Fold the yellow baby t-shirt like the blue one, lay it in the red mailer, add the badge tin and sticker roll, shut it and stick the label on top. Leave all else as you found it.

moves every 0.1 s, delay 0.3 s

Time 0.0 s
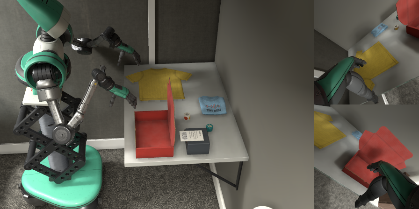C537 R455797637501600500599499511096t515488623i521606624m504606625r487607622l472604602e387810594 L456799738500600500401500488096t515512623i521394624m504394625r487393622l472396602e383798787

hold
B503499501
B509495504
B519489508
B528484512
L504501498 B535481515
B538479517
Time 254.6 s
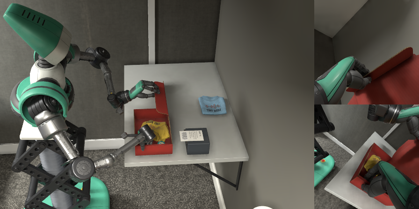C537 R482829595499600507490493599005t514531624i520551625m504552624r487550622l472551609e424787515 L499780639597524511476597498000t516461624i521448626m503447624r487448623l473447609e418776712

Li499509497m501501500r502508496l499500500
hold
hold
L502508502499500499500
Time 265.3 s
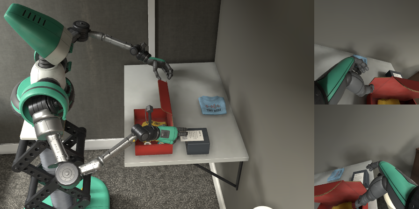C537 R517787579519557580597500477096t515488623i524606624m507606625r490540570l478538565e414781502 L509787687531557424408500462045t515484624i521424625m504423625r488422622l472421609e391746737

Rr500500499l500501499
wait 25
Lt500501500i500497501
Lt500507501i501490502m501495501r500507498l500502500
Lt500518501i501484502m501485502r501527484l503518496
Lt500524499i502477499m502476501r502535464l506537479
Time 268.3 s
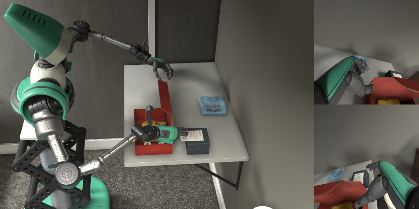C537 R517787579519557580597500477096t515488623i524606624m506606625r490540566l479539560e414781502 L509787687531557424408500462045t515484624i521424625m504423625r488422622l472421609e391746737

Lt500520497i502484498m502477499r502526452l506535462
Li501489497r501510467l502519459
Ll501503474
hold
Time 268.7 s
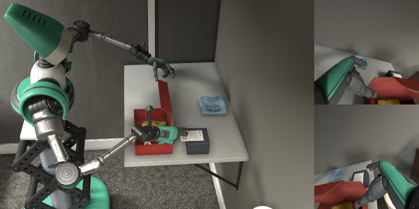C537 R517787579519557580597500477096t515488623i524606624m506606625r490540566l479539560e414781502 L509787687531557424408500462093t515507624i523399626m506399626r489459584l478458587e391746737

Lr500500498l500499497
Ll500500498
Lr501500498
Lr500500498
Lr500500498
hold
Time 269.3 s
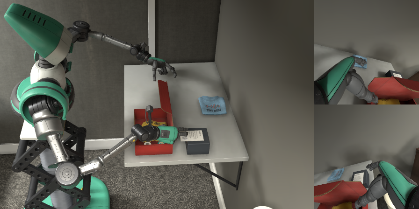C537 R517787579519557580597500477096t515488623i524606624m506606625r490540566l479539560e414781502 L509787687531557424408500462096t515512623i523394624m506394625r490461569l478461560e391746737

Lr500499499
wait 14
R500500501t500508501i500495501m500497500 L500500499t500491502i500507501m500503500
R500501502t500514501i500489501m500491500 L501501498t500486502i500513501m500508500
R501502503t500516501i500486500m500487500 L501502496t500484501i500515501m500512500
R501503504t500514500i500488500m500487500 L501503495t500488500i500513500m500512500
R501504506t500514500i500489500m500488500 L501504494t500489500i500512500m500512500
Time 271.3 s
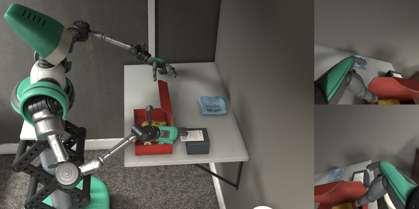C537 R517787580519557580597500477090t515495624i524599626m506602625r490540566l479539560e414781502 L509788687531557424408500462089t515504624i523402625m506397625r490460566l478461560e391747737

R500504506t500513500i500487500m500488500 L502504494t500488500i500512500m500512500
R500504506t500513500i500488500m500488500 L502504494t500486500i500512500m500512500
R501505506t500510500i500488500m500488500 L502504494t500489500i500512500m500512500
R501505507t500509500i500489500m500488500 L501505494t500491500i500507500m500512500
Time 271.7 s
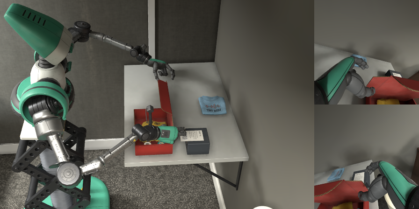C537 R518789581519557580597500477060t515511624i524585625m506587625r490540566l479539560e415782503 L509789685531557424408500462061t515490625i523417625m506412625r490460566l478461560e392747737

R501504507t500501500i500495500m500490500e503501503 L501505494t500498500i500505500m500511500
R501504506t500502500i500496500m500495500 L502504493t500497500i500503500m500505500
R501504506t500499500i500499500m501500500 L502504493t500499500i500501500m500500499
R501504506t501508499i499495499m500498499r500500499l500500499 L502504494t501493498i500503499m500502499r500500499l501500499
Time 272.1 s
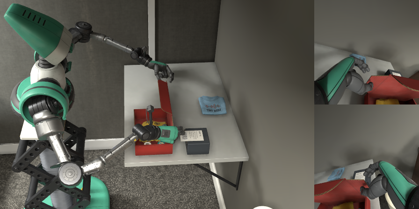C537 R518791584519557580597500477030t515524624i524569625m506570625r490540566l479539560e416784505 L510791682531557424408500462032t515476625i523430625m506429625r490460566l478461560e394747736

R501504506t501500500i500499500m500499500r499500500l500499500 L501504495t500499500i500501500m500501500l501500500
R501504506t500507499i500496499m500496499r500500499l500500499 L501504495t500495499i500503500m500503500r500500499l500500499
R500504506t499499501i500502501m500500501r500500501l501500500 L501504494t501491498i500505499m500505499r500500497l500500498
R500503504i500502500 L501503496t500501500i500499500m500501500r500500501l500500501
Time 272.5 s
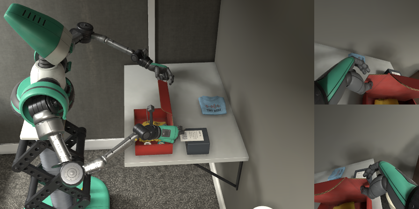C537 R519793586519557580597500477025t516527624i523566625m506568625r490540565l479539559e416784507 L511792680531557424408500462025t515472624i523433625m506431625r490460566l479461559e396748736

R500502502l500500501 L501501497m500499501
R500500501t500499500 Lr500500502
hold
hold
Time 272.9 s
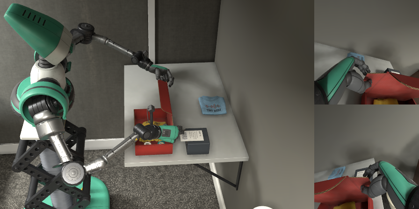C537 R519794589519557580597500477026t515527625i524567625m506567626r490540566l479539560e417786508 L512794678531557424408500462022t515471624i523434625m506434625r490460566l479461559e397749735

R501500500500499500500t500506500i500496501m500494500 L500500500t500496500i500504500m500505500
L501500499500501500500
R502499500500498500500t500506500i500495500m500494500 L502500497i500504500m500505500
R502499500500498500500t500505500i500493500m500494500 L503500497500502500500t500497500i500504500m500505500
R502499500500498500500t500505500i500493500m500494500 L502500497i500504500m500505500
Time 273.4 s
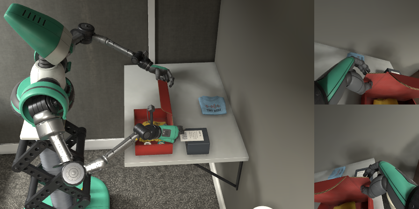C537 R519794589519557580597500477024t515528625i524567625m506566626r490540566l478539560e417786508 L512794678531557424408500462024t515472624i523434625m506434626r490460566l479461560e397749735

Rt500506500i500494500m500494500 L502500498500502500500t500497500i500505500m500506499
R500500500500499500500t500500499i500493499m500494499 Lt500497500i500505500m500506499
Rt500502499i500496499m500499499 Lt500497500i500505500m500505500
Rt500506498m500498498r500500499l500500499 Lt500497500i500505500m500504500
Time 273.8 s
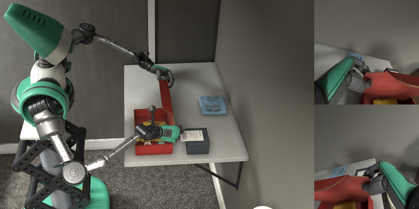C537 R520794589517557580598500480009t515534625i524559626m506558626r490540566l478539560e418785508 L513794677530557424407500464013t515468624i523439625m506441626r490460566l479461560e399749734

Rt501511497i499498499m500496498r500500497l501500497 Lt500498500i500505500m500503500
Rt501512496i499497498m499495497 Li500501500m500501500
Rt501510497m499494497r500500497l501500497 Lt500495498i499501498m500503498r500500498l500500499
Ri499497499r500500497 Lt501490497i499502498m500504497r500500497l501500497
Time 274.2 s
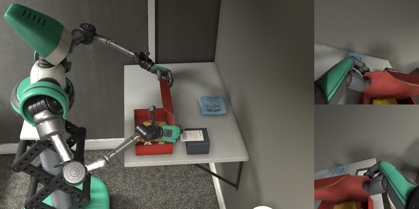C537 R520794589516557580598500480002t515537624i524553625m506554625r490540566l478539560e418785508 L513794676529557423406500465004t515465624i524445626m506447625r490460566l479461560e399749734

Rr500500497l500500498 Lt501490497i499503499m499505497r500500497
Rr500500497l500500498 Lm499506497r500500497l501499497
Rr500500497l500501498 Li500503499m499507497r500500497
L500500500500499500500t501491497r500500497l500500498
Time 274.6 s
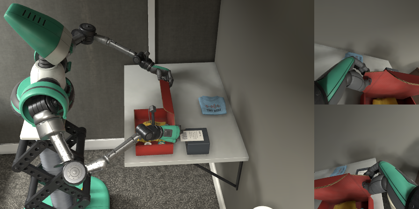C537 R520794589516557580598500480000t515539624i523552624m506554625r490540562l479539556e418785508 L513794676529557423406500465001t515464624i523448624m507447625r490460565l479461559e399749734

R501500499499504500500r500501498l500501498 L500500500500496500500r500500497l500500498
R501500499499507500500 L499500499500492500500l500500498
R499500499499511500500 L497500499500488500500r500499497l500499498
R496500500500514500500r499501499l500501498 L496500499500486500500
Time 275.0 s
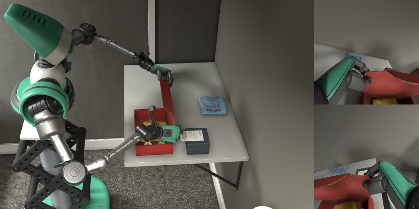C537 R520794589516557581598500480000t515539624i523552625m506554625r490540559l479540554e418785508 L513794676529557423407500464000t515463624i523449624m506448625r490460561l479460555e399749734

R495500500500516500500 L495500499500484500500
R494500501500516500500 L494500498500483500500i499503499r500499499l500499498
R493499501500517500500m500492497r500501499 L493500497500483500500e498507499
R491499502500517500500 L493500497500483500500
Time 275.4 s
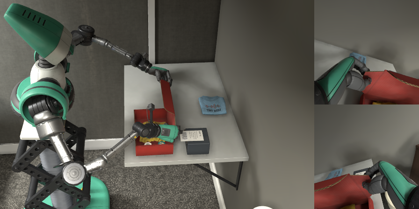C537 R520794589527558577594500467000t515539624i523552625m506555625r490541557l478541552e416789511 L512794676540557429413500451000t515463624i523449624m506447625r490459558l479460553e397752735

R491499503500516500500 L492499495500484500500m500509495r499499499
R490499504500515500500 L491500494500485500500
R490499505499515500500m499490495r500501499e499513519 L491500493500486500500
R490499507500514499500 L491499491500486500500
